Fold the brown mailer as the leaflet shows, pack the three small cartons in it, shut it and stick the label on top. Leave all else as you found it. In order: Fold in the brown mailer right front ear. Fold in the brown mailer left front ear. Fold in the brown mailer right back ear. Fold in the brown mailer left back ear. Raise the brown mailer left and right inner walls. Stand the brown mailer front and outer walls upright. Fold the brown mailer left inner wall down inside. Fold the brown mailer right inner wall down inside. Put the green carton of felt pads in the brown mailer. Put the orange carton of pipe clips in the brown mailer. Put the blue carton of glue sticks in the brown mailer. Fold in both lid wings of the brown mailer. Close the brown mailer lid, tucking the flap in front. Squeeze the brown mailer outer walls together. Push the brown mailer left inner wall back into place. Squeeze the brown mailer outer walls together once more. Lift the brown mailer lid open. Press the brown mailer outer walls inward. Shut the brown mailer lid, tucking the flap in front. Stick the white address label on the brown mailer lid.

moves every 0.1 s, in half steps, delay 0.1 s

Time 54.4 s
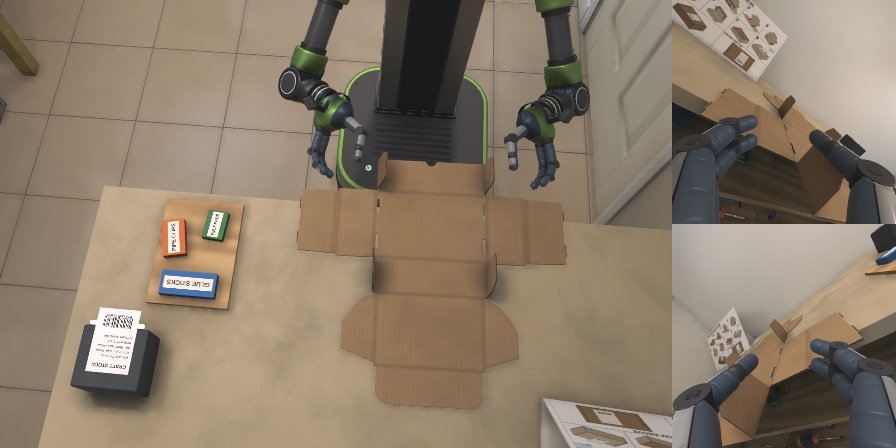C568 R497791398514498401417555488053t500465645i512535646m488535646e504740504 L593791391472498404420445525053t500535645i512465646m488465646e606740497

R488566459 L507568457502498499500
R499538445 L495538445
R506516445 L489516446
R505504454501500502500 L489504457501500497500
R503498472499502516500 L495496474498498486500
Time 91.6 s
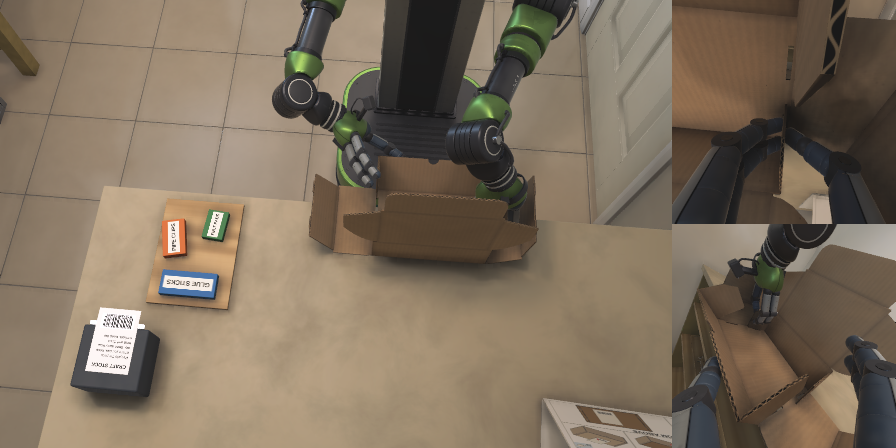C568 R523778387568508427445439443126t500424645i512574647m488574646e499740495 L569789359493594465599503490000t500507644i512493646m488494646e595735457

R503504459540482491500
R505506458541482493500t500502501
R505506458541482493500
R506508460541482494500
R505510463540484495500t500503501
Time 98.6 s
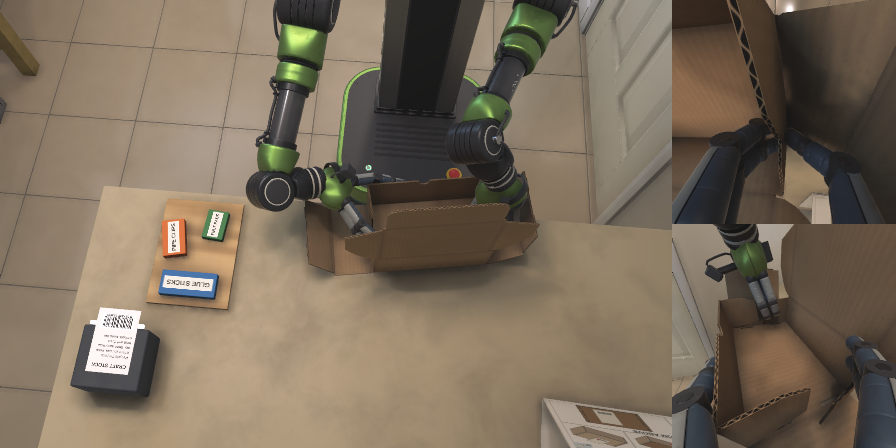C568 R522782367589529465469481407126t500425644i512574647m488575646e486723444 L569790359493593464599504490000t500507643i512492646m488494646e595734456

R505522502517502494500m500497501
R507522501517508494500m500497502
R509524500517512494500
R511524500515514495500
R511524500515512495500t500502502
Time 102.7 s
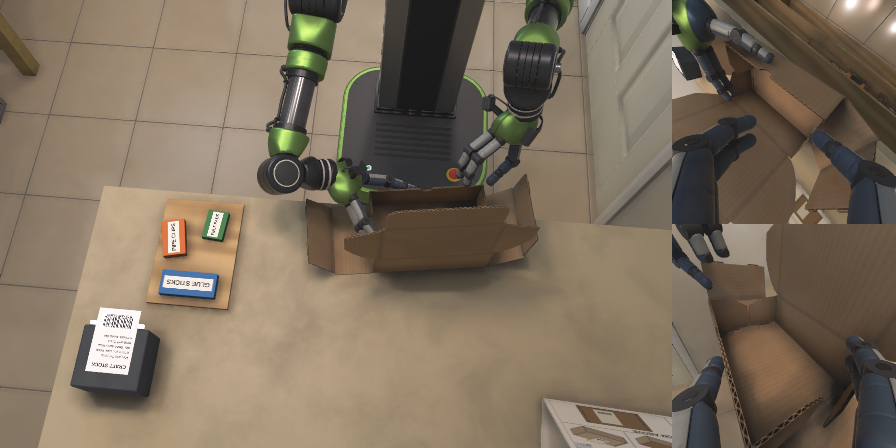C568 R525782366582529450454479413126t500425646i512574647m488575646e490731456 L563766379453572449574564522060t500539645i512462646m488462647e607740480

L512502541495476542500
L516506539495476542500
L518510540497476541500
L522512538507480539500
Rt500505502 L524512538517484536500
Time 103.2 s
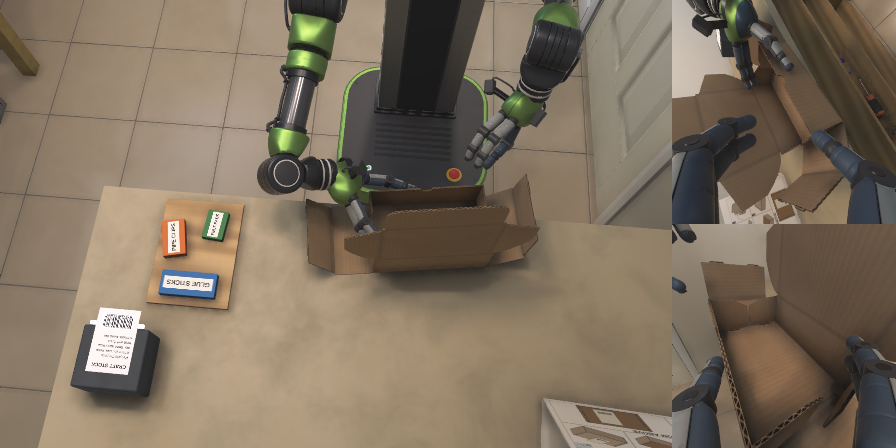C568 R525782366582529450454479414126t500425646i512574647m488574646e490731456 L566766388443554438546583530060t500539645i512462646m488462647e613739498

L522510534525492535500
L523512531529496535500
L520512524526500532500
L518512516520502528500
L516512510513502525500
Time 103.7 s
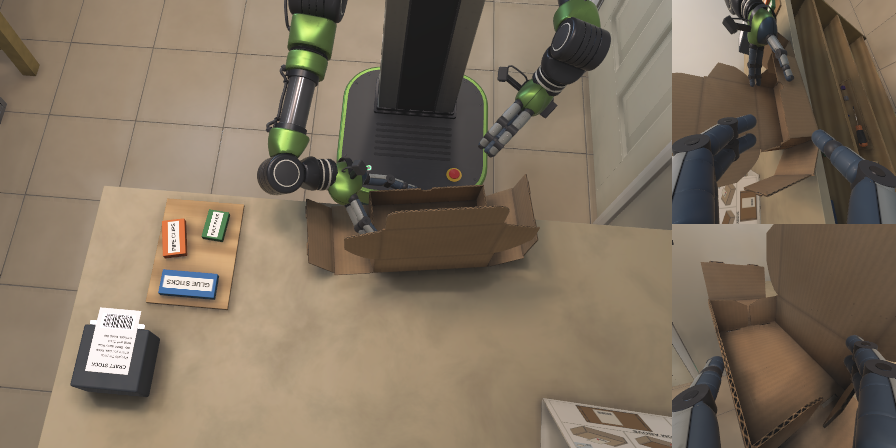C568 R525782366582529450454479414126t500425646i512574647m488574646e490731456 L571768396434547442520586547060t500539645i512462646m488462647e611738505

L517512508511502524500
L517514503507500525500
L520516500503500527500
L521518497500498529500
L521518493498496529500
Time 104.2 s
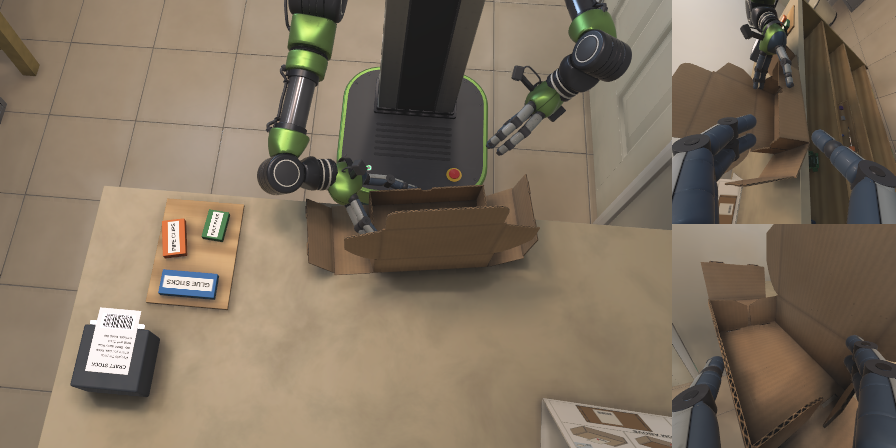C568 R525782366582529450454479414126t500425646i512574647m488574646e490731456 L574770398426539445506585552060t500539645i512462646m488462647e608738505

L526524484493490527500
L530530473488482527500
L533534465486476526500
L534534463485472524500
L534532463488470521500
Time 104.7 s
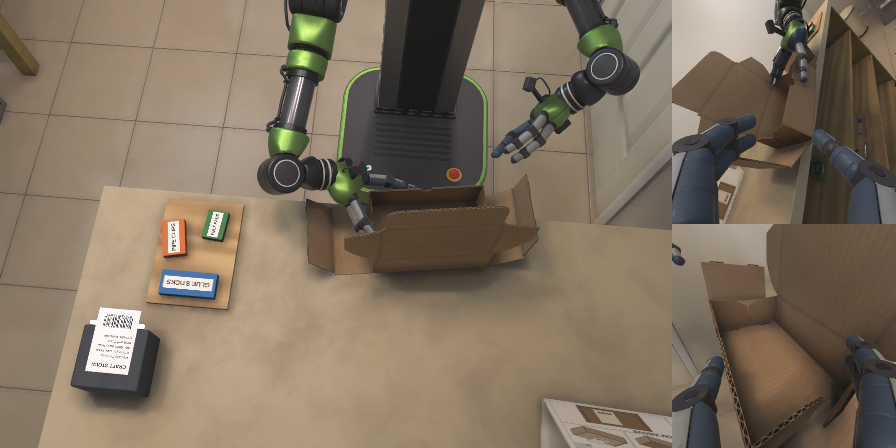C568 R525782366582529450454479414126t500425646i512574647m488574646e490731456 L580775395425519437484587546060t500539645i512462646m488462647e605738504

L532530464490468516500
L529530463491468513500
L529530463491468513500
L528530461492464512500
L529530463496464511500
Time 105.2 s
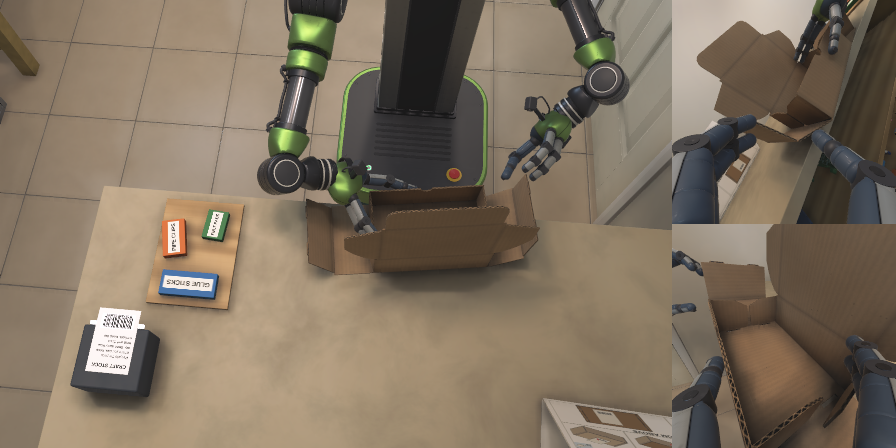C568 R525782366582529450454479414126t500425646i512574647m488574646e490731456 L587781387439504421464587533060t500539645i512462646m488462647e604738504

L521522473499472507500
L512514483
hold
hold
hold
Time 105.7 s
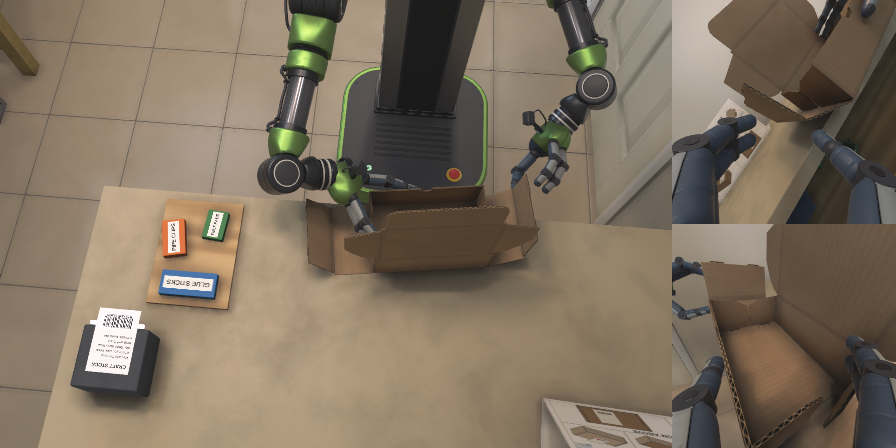C568 R525782366582529450454479414126t500425646i512574647m488574646e490731456 L591784382453500412454586524060t500539645i512462646m488462647e604738504

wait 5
L494504481
R500522504514498492500 L488504464500498500500
R500522504514496492500 L481502449
R498522505515496493500 L481502443500496500500
Rm500488505 L481504449
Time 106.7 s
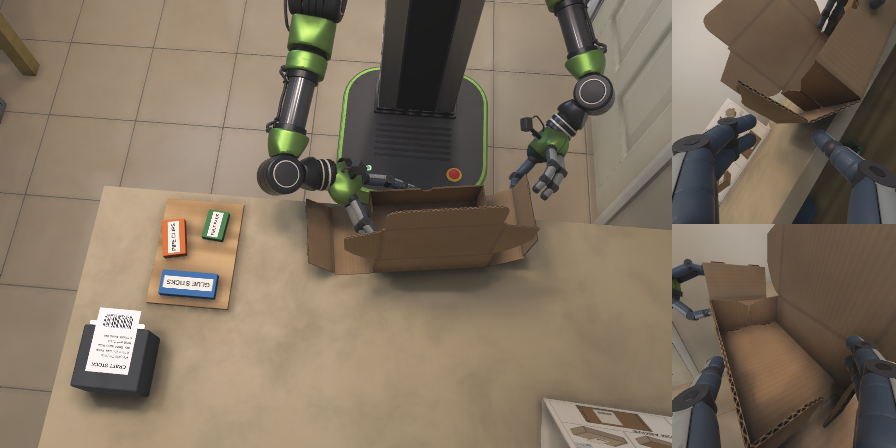C568 R525782366582529451455479413126t500425646i512574647m488574646e490730455 L590784378454500411454586523060t500539645i512462646m488462647e606739501

Rt500504501 L484502455
L483498468494500487500
L481490478487504475500
L481486487480508465500
L482484489476508462500
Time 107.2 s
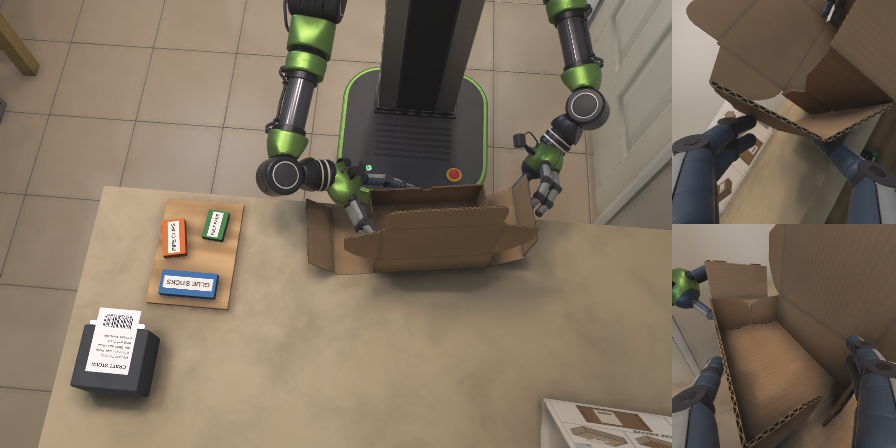C568 R525782366582529451456479413126t500425645i512574647m488575646e490730455 L586784369454499411459589521060t500539645i512462646m488462647e608740496

Rm500487505 L481486491478510462500
Rt500503502 L480486489480510461500
Rm500486504 L478484490484512459500
L476484491487512457500
R502522504m500486504 L474484492489514457500
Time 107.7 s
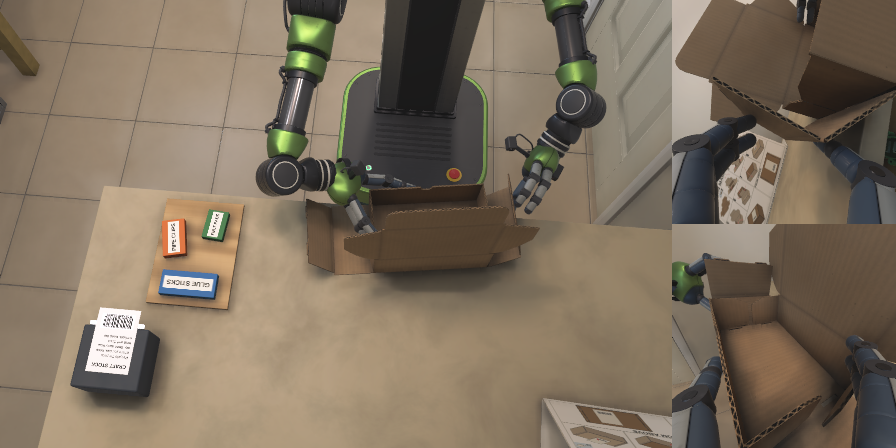C568 R524782366582529452456479413126t500424645i512574647m488575647e489730455 L582781368448499415486599508060t500539645i512462646m488462647e609740496

L474484492491514456500
Rt500505502m500488504 L473484493495512456500t500499501
R502522504514500492500 L473486493499510454500
Rm500489504 L471486494502508455500
L471488494502508455500
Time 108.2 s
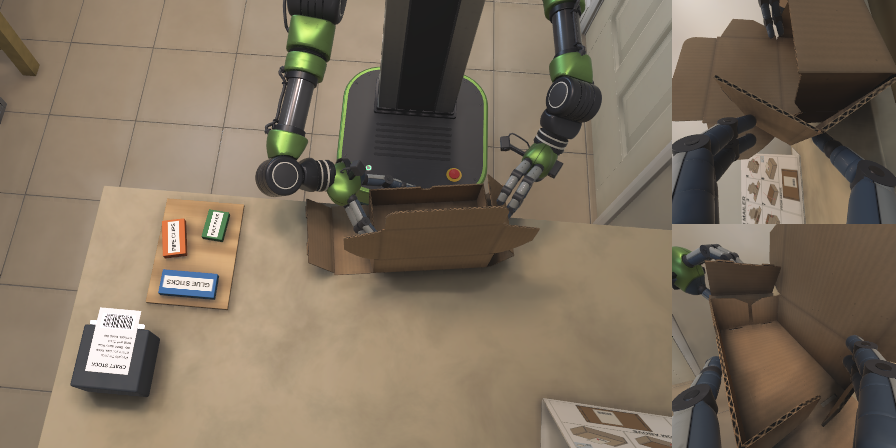C568 R524782366583529452456479413126t500424645i512574647m488573647e489730454 L576778367441513420519598502061t500540646i512462646m488462647e610740496

L469490494503506454500
L468494493503504453500
Rt500505502 L466494493503504453500
L466496493502502457500
L476498496504502470500t500498499
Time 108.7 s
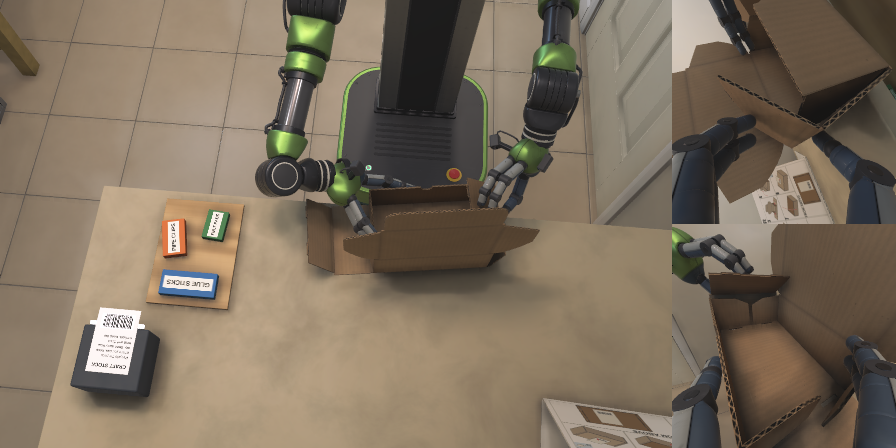C568 R524782366583529452456480412126t500424646i512574647m488574646e489730454 L570776367446533423550587502061t500540646i512462646m488462647e611740493

Rm500489505 L485500496501500484500
hold
Rt500505502
Lt500497500
Lt500496500
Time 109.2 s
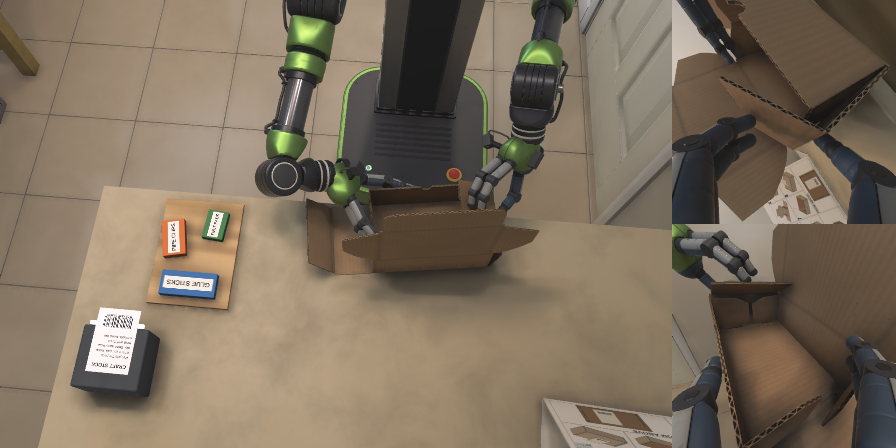C568 R524782366583529452456480413126t500425646i512574647m488576646e489730454 L568776366451541423562579502061t500540645i512462646m488462647e611740490

Rt500505501m500486504 L491504495501502493500
L481508493503502477500
L474512492502502466500t500496500i500501501
Rt500505502 L470514492502500462500
L473514493503500468500
Rm500487505 L478510495502500479500i500501500
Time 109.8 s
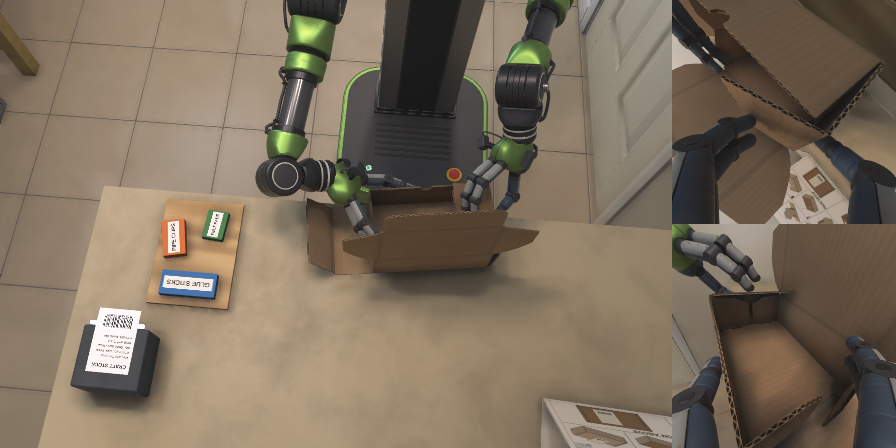C568 R525782366583529452456480413126t500425645i512574647m488574646e489730454 L566777366458549424574568503061t500540645i512462647m488462647e610740487

Lt500495500
hold
hold
Lt500494500
L494508496502502504500t500498500i500505499m500504500
Rm500486505 L498514496502502514500t500499500i500512499m500512500
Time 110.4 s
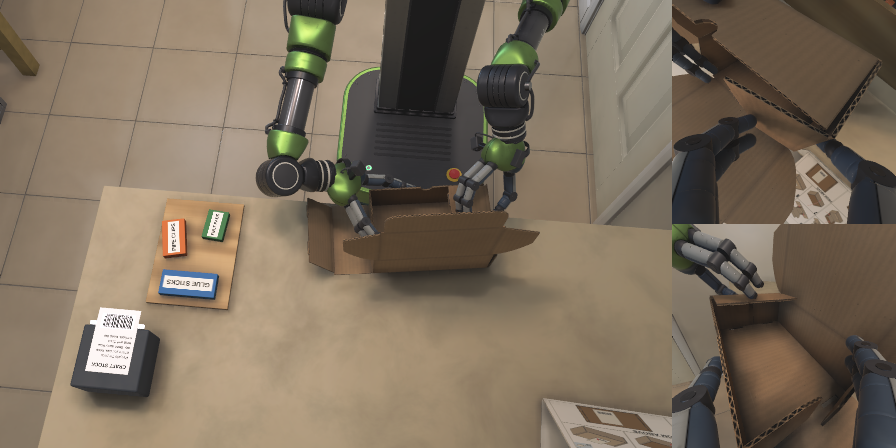C568 R525782366583529452456479413126t500425645i512574647m488575646e489730454 L564777366463553424580560503061t500541645i512462647m488462647e609740484

L503520497502504523500t500499500i500508500m500508500
Rt500505503 L509524496501504532500t500489499i500505499m500504499
L510526498501504530500t500478497i500509498m500507498
L506526495503504512500t500485498i500506498m500503499
Rt500505502 L496524495507504486500t500495500i500503499m500498500
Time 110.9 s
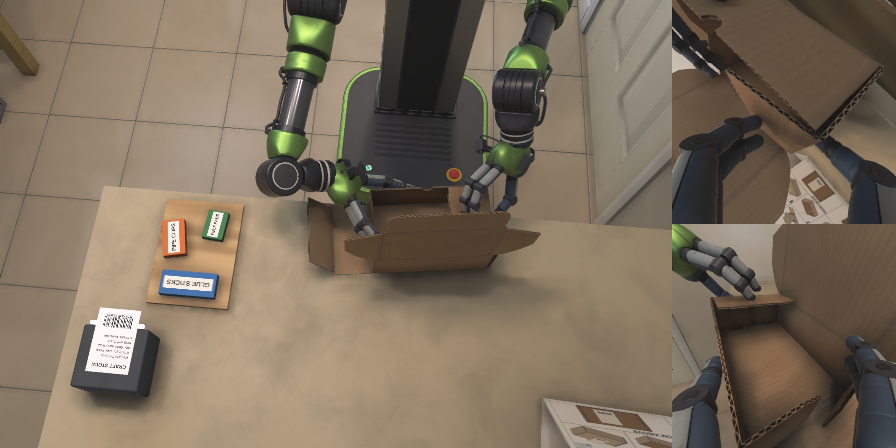C568 R525782366583529452456479412126t500425646i512574647m488574646e489730454 L566780366455548425571570502050t500537645i512469646m488472646e610740487

L489524494509506467500t500503501i500499500m500493501
L489524494509506456500
Rm500486505 L490528493510504454500t500502500i500500501
Rt500504501 L495524494511504451500t500494500i500505500m500504500
L498522495511502451500i500506500
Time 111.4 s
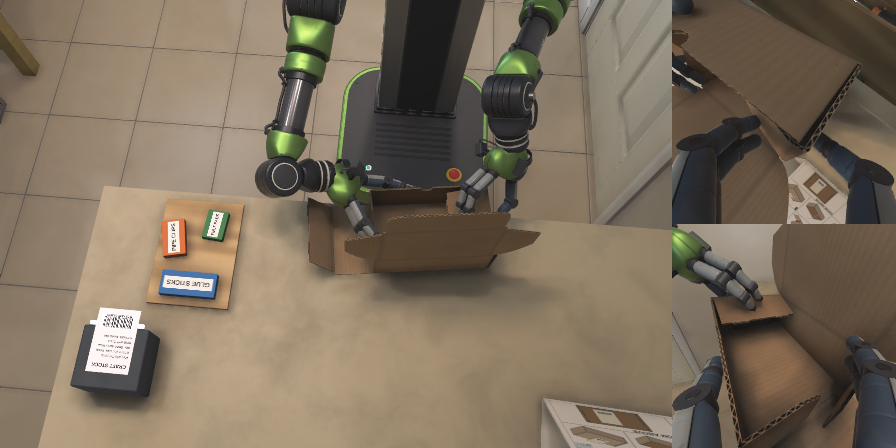C568 R524782366583529452457479412126t500425646i512574647m488574646e489730454 L565784365465560428585552503051t500535645i512466646m488468646e607740481

L498520495511502451500t500495500
L495518494510502454500t500496500i500507500m500504500
L493518494511502456500t500496500i500507500m500504500
L493518494511502457500t500495499i500507499m500504499
L495518494510502460500t500494499i500507499m500505499
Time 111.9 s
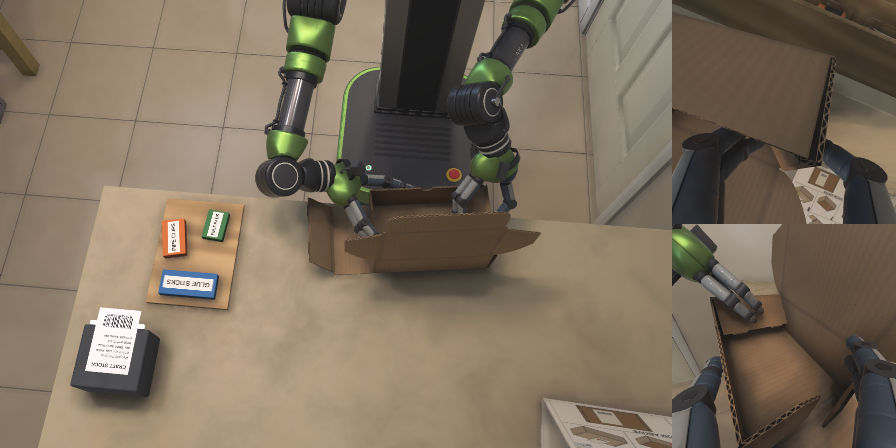C568 R524782366583529452456479413126t500425645i512574647m488574647e489730454 L565786364484572432597524503039t500529645i512472646m488474646e602739474

L496514495508500470500t500493498i500506499m500505499
Lt500492498i500505499m500505499
Lt500491498i500505499m500504499
Lt500490498i500505500m500504500
Lt500490498i500506500m500503500
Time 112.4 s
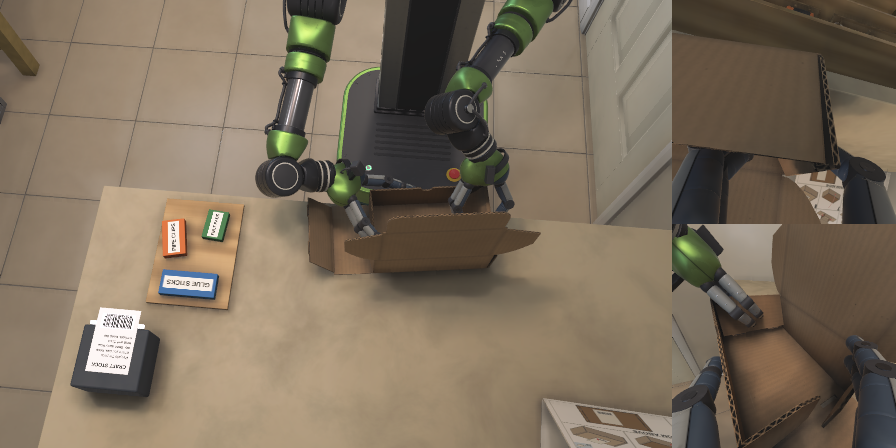C568 R524782366583529452456479413126t500425645i512574647m488574647e489730454 L565788364499576435600505504031t500526644i512477645m488480645e598738469

Lt500491498
Lt500494499i500503500m500499500
Lt500497500i500501500m500497501
L497508497503502497500t500493498i500502499m500499500
L498510496505502487500t500485495i500508497m500506498
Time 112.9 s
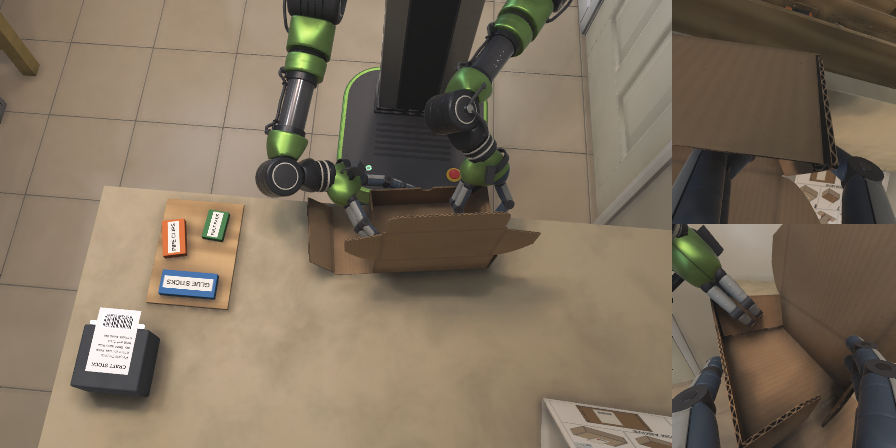C568 R524782366583529452456479413126t500425645i512574647m488574647e489730454 L565788364499576436600505504029t500526645i512478646m488481645e598738469

L500514496507502477500t500484495
L500514496507500473500t500483495i500510498m500508498
L500514496507500473500t500484495i500511497m500506498
L501512497505500478500t500485495i500511497m500506498
Rt500504502 L501510497503500483500t500484494i500511497m500506498
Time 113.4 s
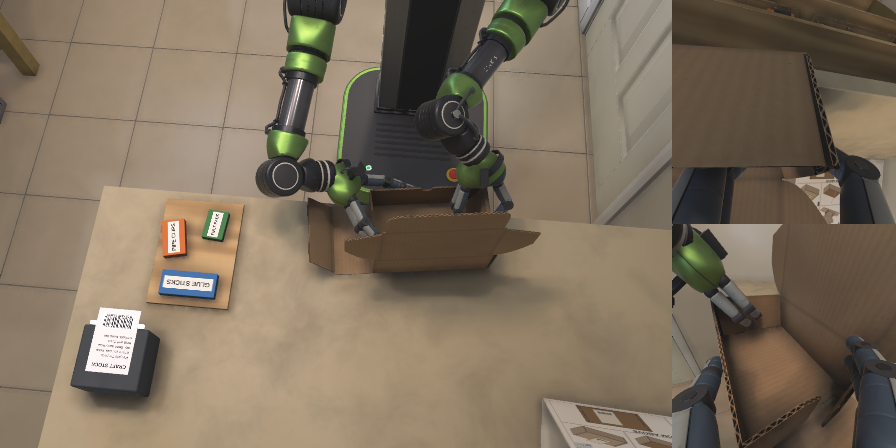C568 R525782366583529452456479412126t500425645i512574647m488574647e489730454 L566789364510578438599490504017t500520643i512483645m488488643e595737465

L504510498m500506498
Rm500487504 L504508498t500484494i500511497m500507498
Rt500505502 Li500511497m500507498
L502508499t500484494i500512496m500509497
Lt500484494i500514495m500510496
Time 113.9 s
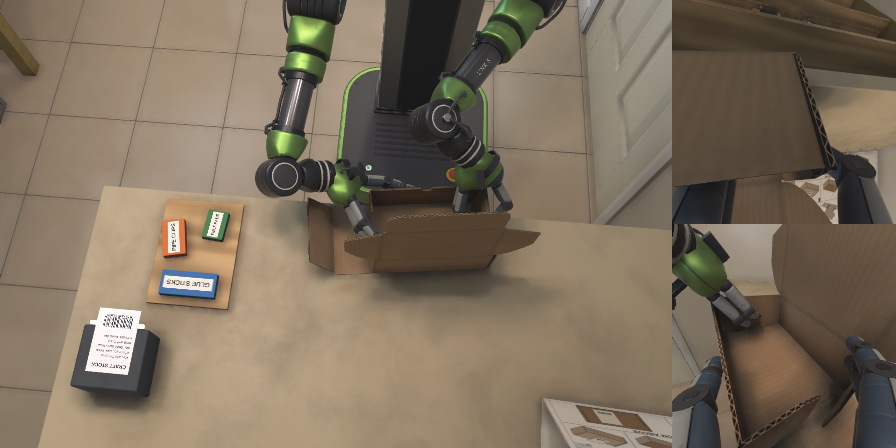C568 R524782366583529452456479413126t500425646i512574647m488573647e489730454 L567789364516577438598483504011t500516642i512485645m488490643e593736464

Lt500483494m500511496
Lt500483493i500515495
Rm500488505
hold
Rm500488505
hold
Li500515494m500512495
hold
Rt500503501i500498500m500488503
R504514514513498494500t500501500i500490500m500486501
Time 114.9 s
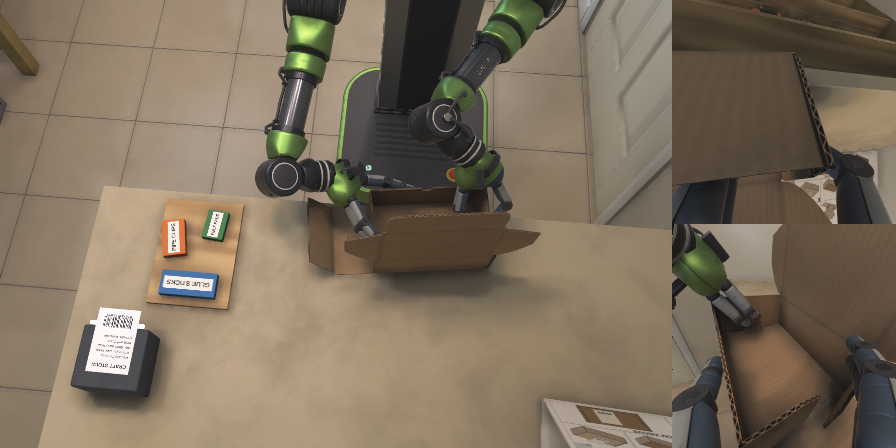C568 R524782366583529452456479413126t500425646i512574647m488575646e489730454 L567789364516577438598483504010t500515643i512486645m488491643e593737464

R506500524508494499500t500501500i500488500m500487500
R509480535499490503500t500499500i500489500m500486501
R509450540485486507500t500499500i500489500m500488500
R506438541474486514500i500489500m500488500 Lt500485494i500511496m500512495
R499438538464488518500i500489500m500488500
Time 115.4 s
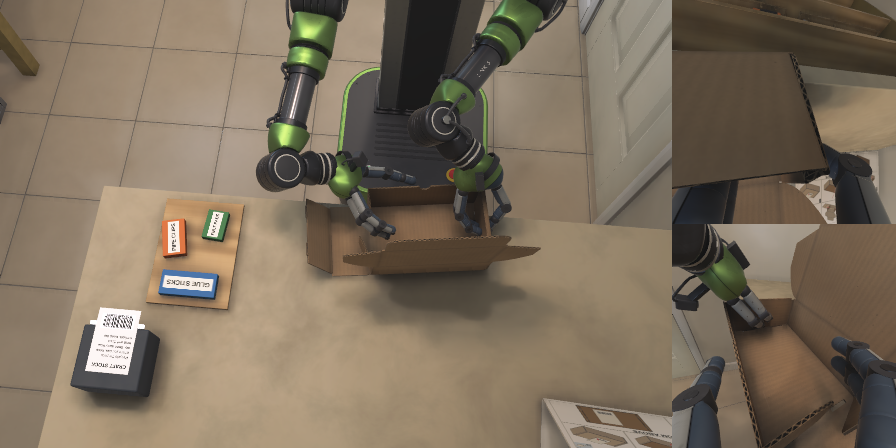C568 R525779371584531456462475411116t500425646i512557647m488558647e491733460 L567789363516577438598482504005t500513642i512490644m488492643e593737464

R494444525461490520500i500489500m500488500
R486452513459488521500i500489500m500488500 Lt500485494i500512495m500513494
R485462505463488519500i500489500m500488500
R485472500468488517500i500489500m500488500
R487478500474490516500i500488500m500488500 Li500513495m500514493
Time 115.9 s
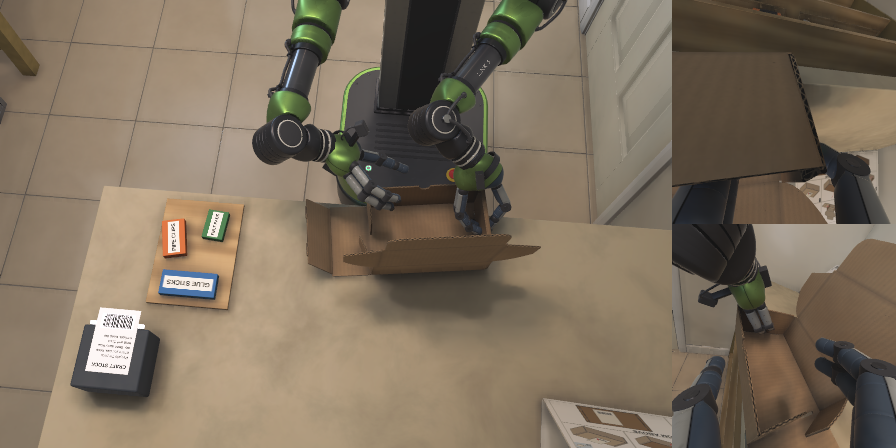C568 R523768375583531454475447419098t500425646i512541647m488540647e493736469 L567789363516577438598483504004t500512643i512489645m488492643e593737464

R488480499478490514500i500488500m500488500
R490482498480490514500i500488500m500490500
R490484498479490512500t500510503i500496499m500496499
R490484498479490512500t500503500m500499500
R489484496480490514500t500507499i500497500m500498500 L503506503
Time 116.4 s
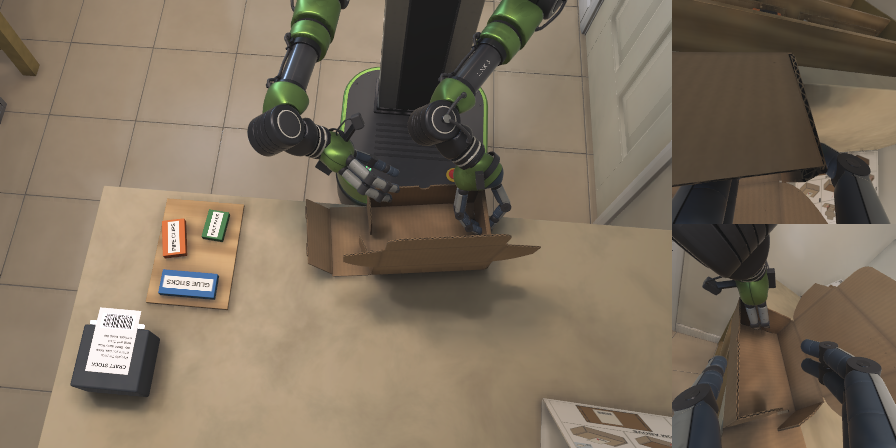C568 R521765374584532455487432428080t500429647i512527647m488526646e493736470 L567789363516577438598483504004t500512643i512490645m488492643e593737465

R489482496482490513500t500508498
R491482495482488515500t500509499
R491484495482488515500t500511500
R493484494482486515500t500511500
R495486494482486515500t500511500
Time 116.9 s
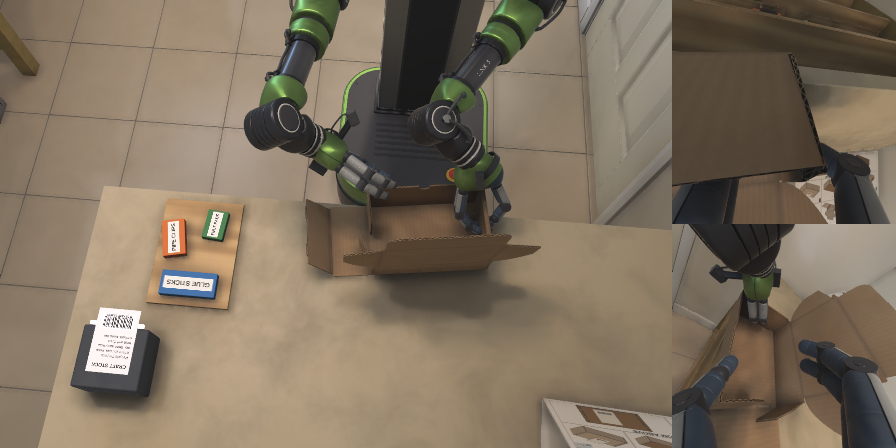C568 R518761373584534458500422437065t500442646i512524647m488524646e493736469 L567789363516577438598483504004t500512643i512489645m488492643e593737465

R497486493482486515500t500511500 Lm500515493
R499486494484486514500t500511500
R501488493485484516500t500511500
R503486488484480518500t500511500
R507484481480476524500t500512500
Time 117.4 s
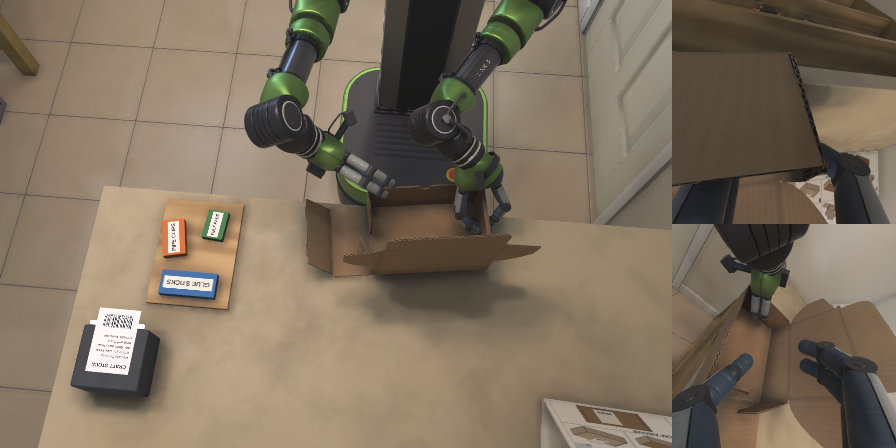C568 R517759371584539463515416447048t500459646i512524647m488524646e493735466 L567789363516577438598483504004t500512643i512490645m488492643e593737465

R513484476479470527500t500512500
R519488474481468531500t500507500i500499500m500498500
R526490471484466532500t500510497i500491497m500491498
R532492468488468532500t500505500i500500499m500500501
R537492466491468533500t500508498i500496499m500496499
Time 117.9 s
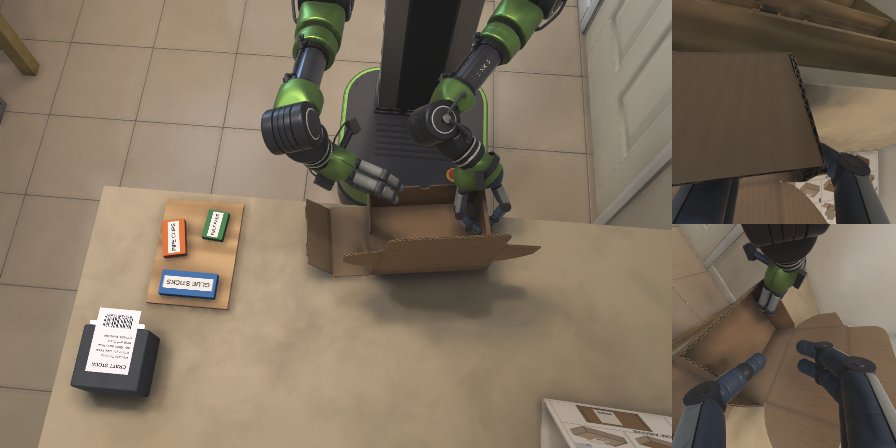C568 R520757366582551476542416465029t500474645i512520646m488520646e494732458 L567789363516577438598483504004t500512643i512490645m488493643e593737465

R540494467493470534500t500500501i500505501m500504501 Lt500485494m500516492
R540494467489470534500
R540496467483472530500
R532496474483478521500
R518498487488488512500
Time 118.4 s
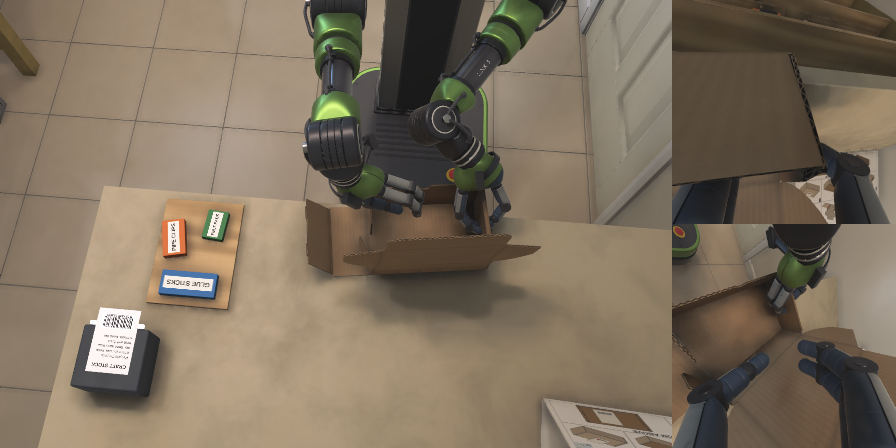C568 R528756359573568488566426483031t500475645i512523646m488523647e499727447 L567789363516577438598483504004t500512643i512490645m488493643e593737465

hold
R503498501
hold
hold
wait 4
R525500502 L499506498
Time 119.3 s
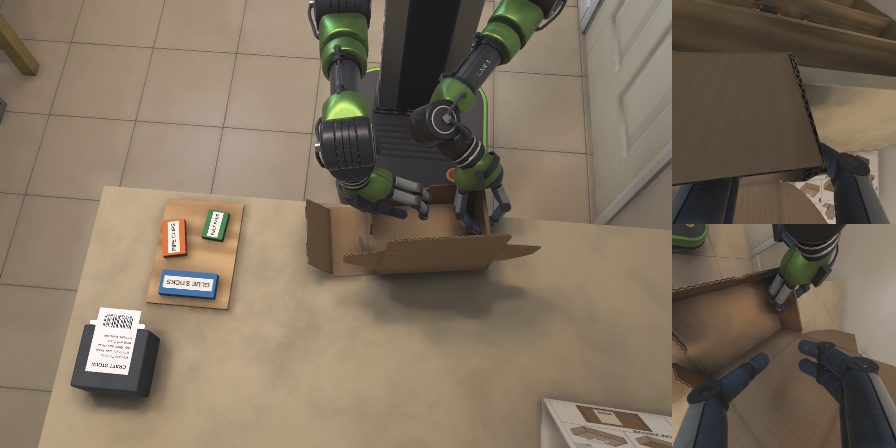C568 R529756358571570488569428488031t500475645i512524646m488523647e501726446 L567789363516577438598483504004t500512643i512490645m488493643e593737465

R552502498 L496506495
R582506496 Li500512495m500516491
R600508492 Lt500487495i500510496m500515492
R610514492 Lt500486494i500511496
R615518492 Lt500485494m500516491
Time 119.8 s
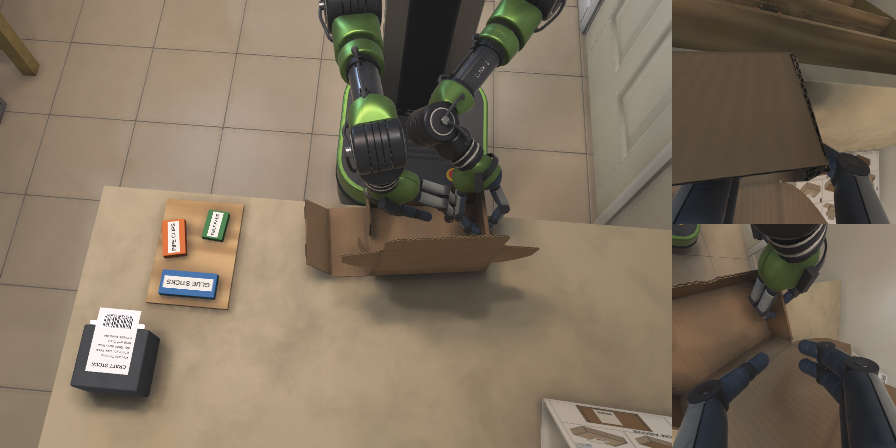C568 R543757356571570488569428488031t500475645i512524646m488523647e505725445 L566789362516577438598482504004t500513643i512490645m488493643e593736464

R609524494 Lt500484494i500512496m500517491
R599530495 Li500512495
R582534498
R567532498
R553528500
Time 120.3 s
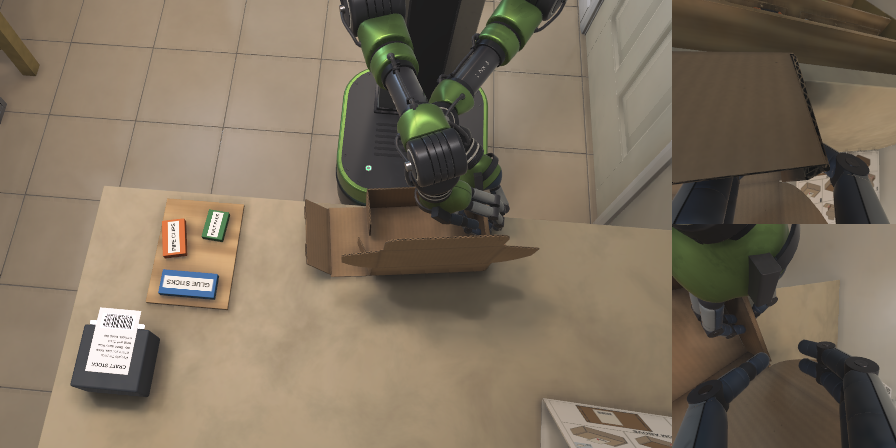C568 R565764355571570488569428488031t500475645i512524646m488523647e515722442 L566789362516577438598482504004t500513644i512490645m488493643e593736464

R539524500
R524514500
R512506501
hold
hold
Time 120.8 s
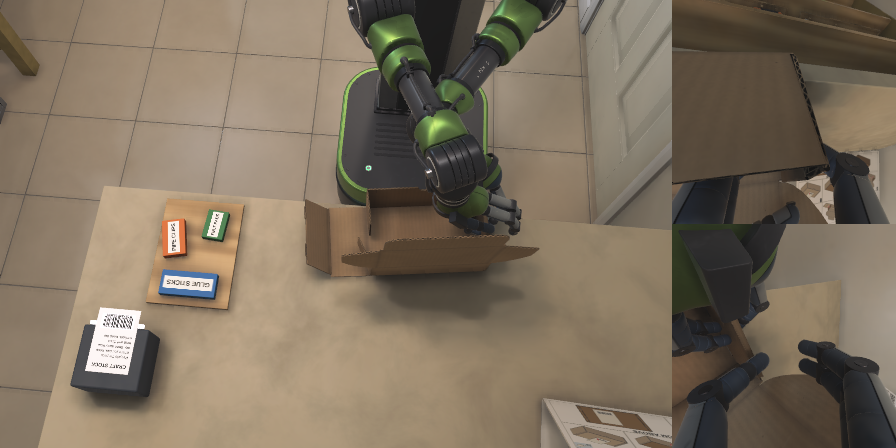C568 R570767354571570488569428488031t500475645i512524646m488523647e517721442 L566789362516577438598482504004t500513644i512490645m488493643e593736464

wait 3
R498498501
hold
hold
R499510498 Lt500488496i500509497m500514493
R500520496 Lt500491497i500506498m500512494
R500532496 Lt500493498i500504498m500509495
R499536498 Lt500494498i500503499m500508496
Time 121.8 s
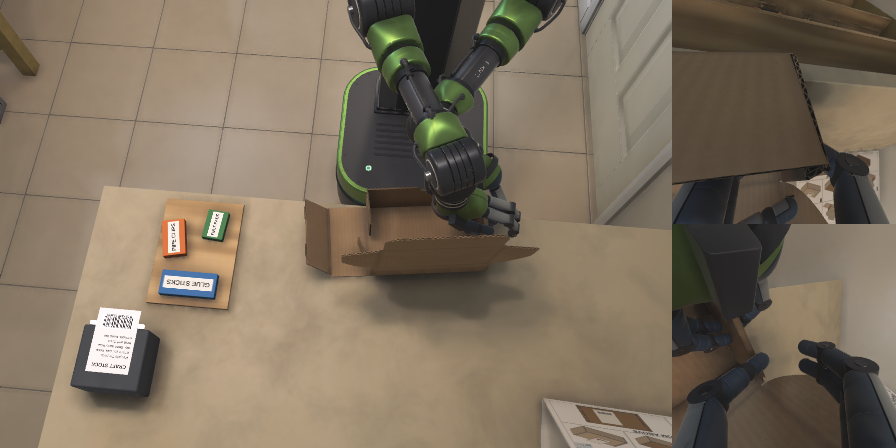C568 R570770354571570488569428488031t500475645i512524646m488523647e517720441 L566789362516577438598482504005t500513644i512490645m488493643e593736464

R500536500500502500500 Lt500495499m500507497
R501530502 Li500502500m500506498
R500530504 Lt500495499i500501500m500505498
R502528504t500492503 Lt500494498i500502500m500506498
R502526504t500488504
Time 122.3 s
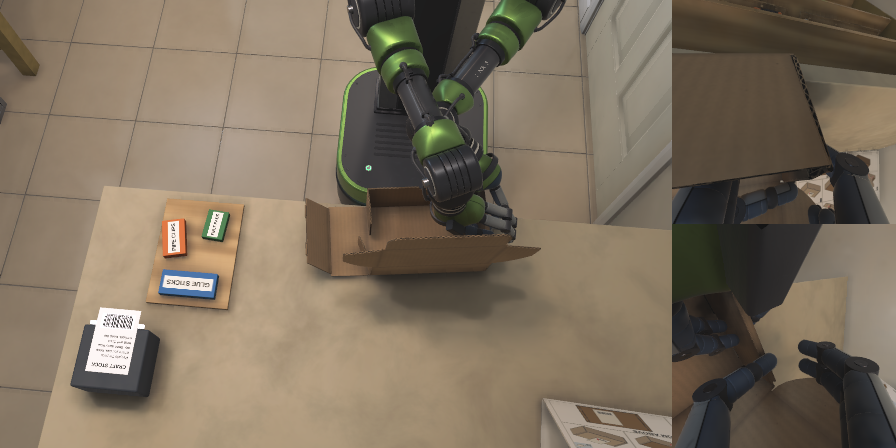C568 R570774353571569487568428488021t500485642i512524646m488523647e517720441 L566789362516577438598482504006t500514645i512489646m488493643e593736463

R502518504t500484505 Lm500505498
R503498503t500480506
R503476503t500477506
R503460503t500476505
R502452504t500480503
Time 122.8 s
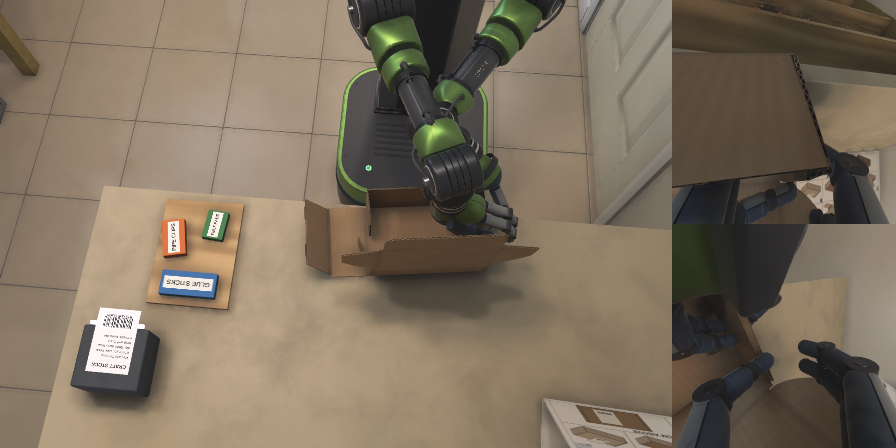C568 R570772353571570487569428488029t500478645i512524646m488523647e517720441 L566789362516577438598482504006t500514645i512489646m488493644e592736463

R498462505t500486501
Rt500499500
R500490504t500510499
Rt500512498
Rt500510498
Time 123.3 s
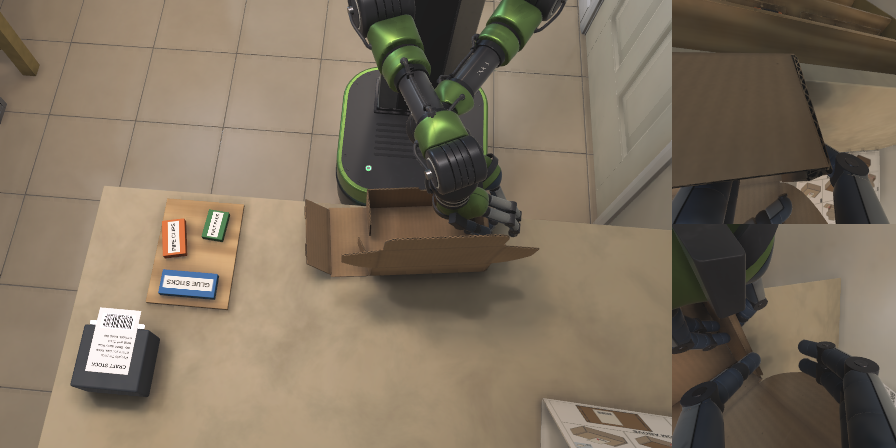C568 R570767354571570487568428487038t500468647i512524646m488523647e517721441 L566789362516577438598483504006t500514645i512489646m488493644e593736464

Rt500505499
R489494505t500494500i500508501m500509500 Lt500489496i500507498m500509496
R470486511t500493500 Lt500481491i500513495m500515493
R442476522499502498500i500507500m500507500 Lt500480490i500514494m500516492
R417468529 Lt500480490m500516492
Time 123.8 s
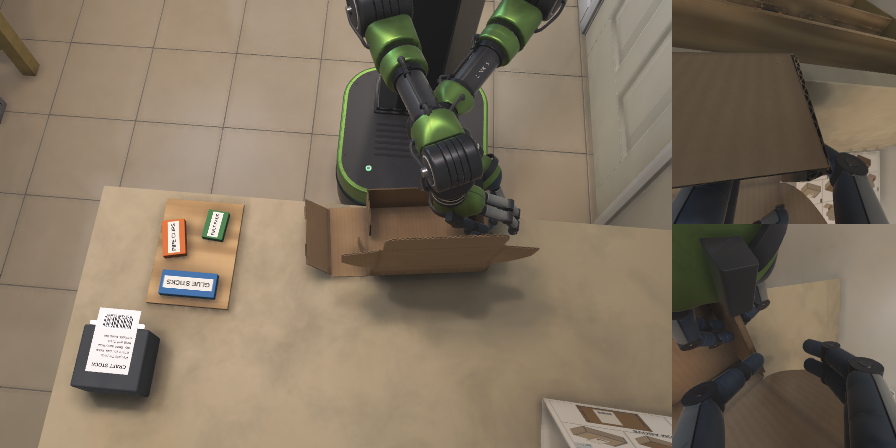C568 R567765354571570487568428487044t500468646i512530647m488530647e516721442 L566789362516577438598483504004t500513644i512490646m488493643e593736464

R394470533499506498500 L502504505502502499500
R380476530499508498500 L503504512502506499500
R373488525500510496500 L508504518502510499500m500516492
R369496520500510496500 L511504524502514499500
R368504518500512496500 L511504524500516500500
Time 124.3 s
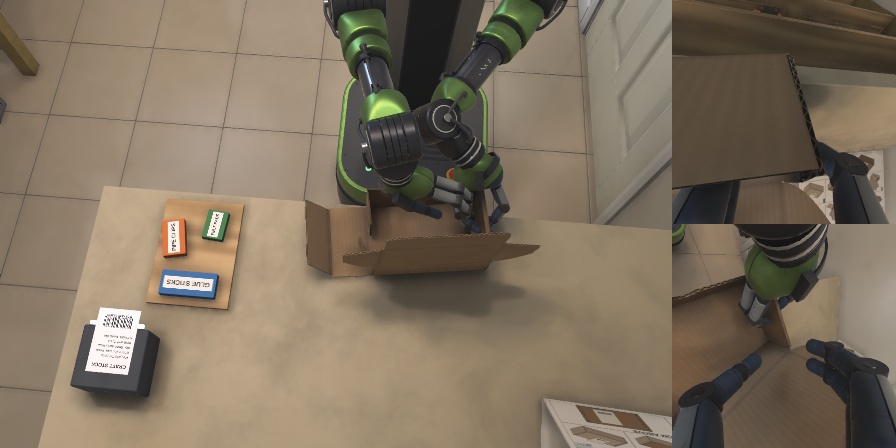C568 R541761360571568482566426484047t500467646i512532646m488532647e504729451 L567789364513577438598482499004t500513644i512490646m488494643e595737467

R368510514498514496500 L511504524500516500500
R374516507498514495500 L509504520500512500500
R381524499498512496500
R396528494498510496500 L503504507502504499500
R413528491499510498500
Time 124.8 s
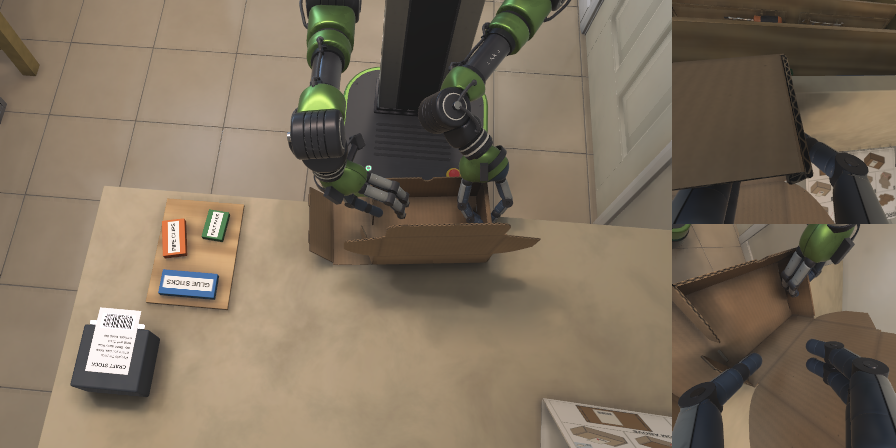C568 R518764361572565476562424479047t500467646i512532646m488532647e497731456 L568789367509577437598482492004t500513644i512489646m488494643e599739471

R438522493499508498500
hold
R487504500
hold
hold
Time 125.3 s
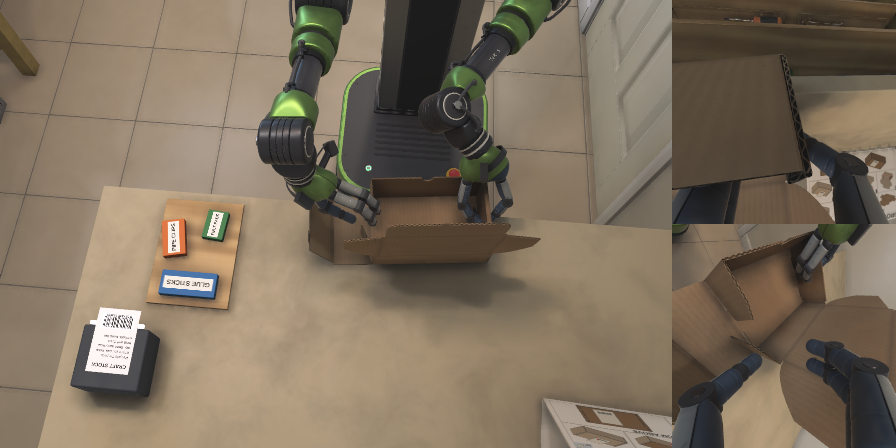C568 R507767360572564473560423477047t500467646i512532646m488532647e493731456 L568789367509577437598482492004t500513644i512489646m488494643e599739471

hold
hold
hold
R503498503 Lt500481491i500515493
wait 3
R503510488500494500500
R504522476500488500500
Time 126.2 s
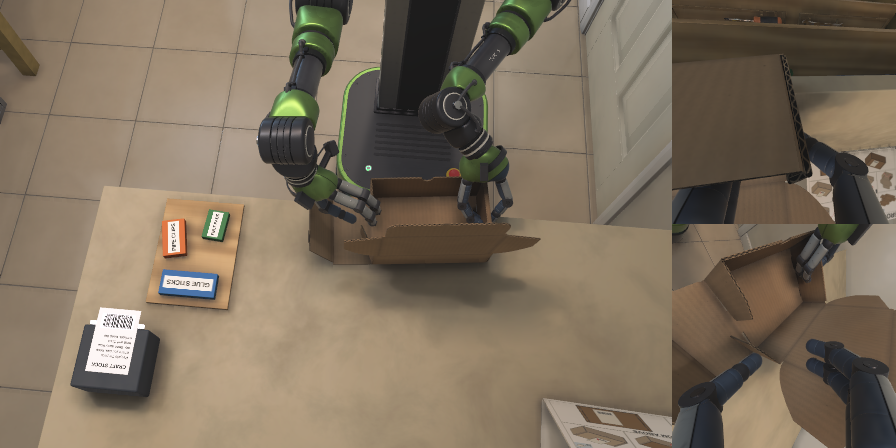C568 R508767360572564473560423477047t500467646i512532646m488532647e493731456 L568789367509577437598482492004t500513644i512490646m488494643e599739471

R506542469500484500500
R507556473500486500500
R517556490500490500500
R528544509
R537526518
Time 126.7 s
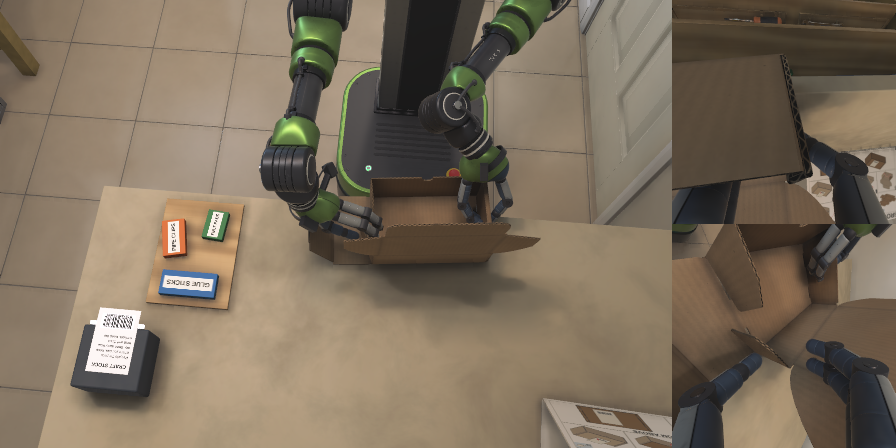C568 R510777355574564480561423483047t500467646i512532646m488532647e492727449 L568789367509577437598482492004t500513644i512490646m488494643e599739472

R542512520
R542502514
R533498509
R513486505
R495470504499502503500
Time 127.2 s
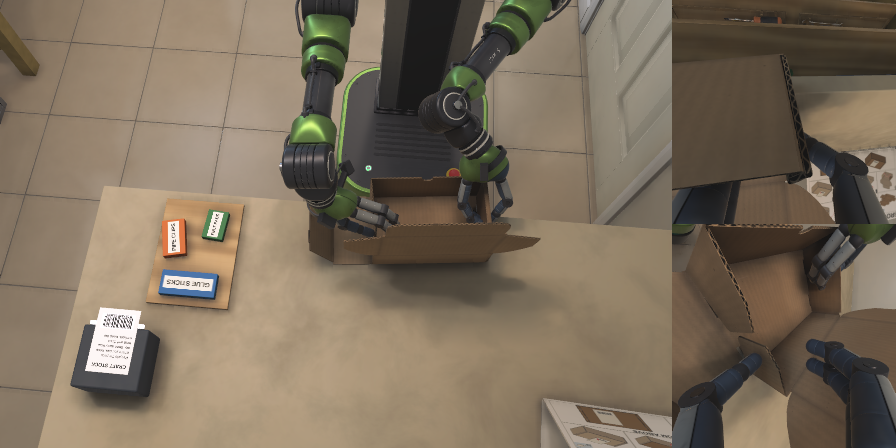C568 R517779358574564480562423483047t500467646i512532646m488532647e495729452 L568789367509577437598482492004t500513644i512490646m488494643e599739471

R492446512501502506500
R504430524502504510500
R533438549504506514500
R559460572505508515500
R573488583507508515500
